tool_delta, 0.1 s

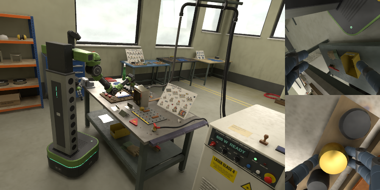R -58 830 2210, 0 100 0, -35 0 -94, 44, tips 0 -31 145, 12 30 146, -12 31 146. L -661 874 1971, 47 69 -55, -4 64 76, 89, tips 0 54 145, 12 -53 147, -12 -53 147. Base. Camera 1617, 4 36 93, 100 -10 0

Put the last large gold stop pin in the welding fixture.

R500500495500500500484t500533486i500474492m500473492 L500500500500500500499t500500500i500500500m500500500 B500500500
